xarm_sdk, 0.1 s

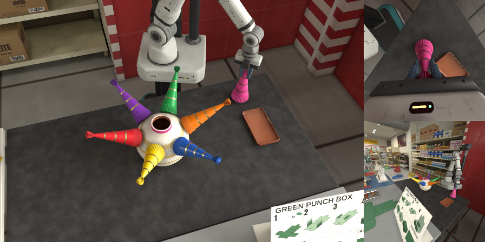R 248 401 164, 0 0 -100, 35 94 0, 27. Base. Camera 1399 169 1290, -61 -3 -79, -7 100 1
arm.set_servo_cartesian([248.4, 400.6, 164.3, 179.9, -0.2, 159.7])
arm.set_gripper_position(211)
base.move(0.0, 0.0, 0.0)

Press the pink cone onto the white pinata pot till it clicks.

arm.set_servo_cartesian([248.4, 400.7, 164.3, 179.9, -0.2, 159.7])
arm.set_gripper_position(0)
